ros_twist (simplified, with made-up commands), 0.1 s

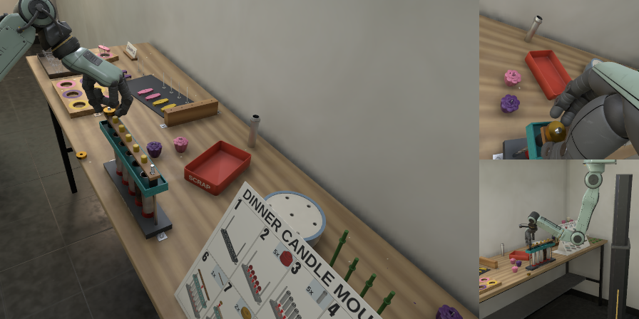R 565 -55 206, 0 0 -100, 50 -87 0, 35, tips 20 29 149, 30 84 150, 8 83 150, -13 49 80. Base. Camera 41 -715 689, 71 35 -61, 51 -85 11

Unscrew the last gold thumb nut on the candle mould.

twist: {linear: {x: 0.000, y: 0.000, z: 0.000}, angular: {x: 0.00, y: 0.00, z: 0.00}}
gripper: {position: 0.030}
thumb: {thumb_x: -0.001, thumb_y: 0.044, thumb_z: -0.001}
index: {index_x: 0.000, index_y: -0.022, index_z: 0.000}
middle: {middle_x: 0.000, middle_y: -0.045, middle_z: -0.002}
ring: {ring_x: 0.000, ring_y: 0.000, ring_z: 0.000}
cmd_vel: {linear: {x: 0.000, y: 0.000}, angular: {z: 0.00}}
